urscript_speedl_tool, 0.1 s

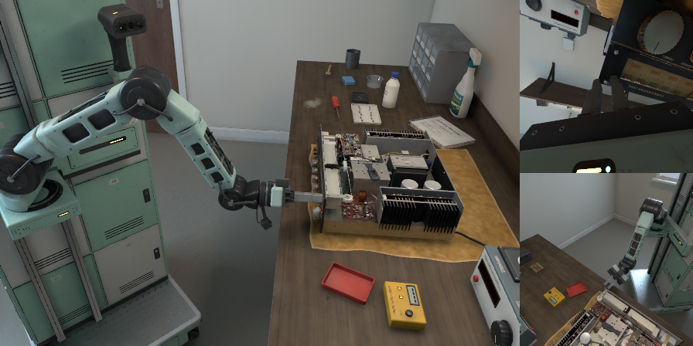R 162 680 860, 100 0 -9, 8 52 85, 16. Camera 1603, 1 57 82, 100 -2 0

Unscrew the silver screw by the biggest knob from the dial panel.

speedl(in_tool([0.004, -0.003, 0.001, -0.03, -0.04, 2.07]), a=5)
rq_move(217)
